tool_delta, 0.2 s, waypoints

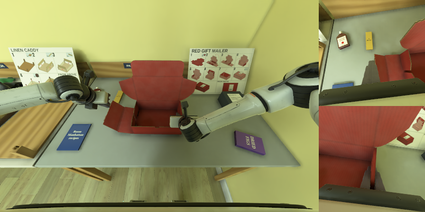R 116 500 380, 2 65 76, 100 -1 -2, 9. L -283 430 393, -1 86 51, 100 1 1, 0. Base. Head 0 48. Camera 525, 0 74 67, 100 0 0

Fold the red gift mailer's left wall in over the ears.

R501497500501501500491 L516535470497500502500 B500500500 E500500
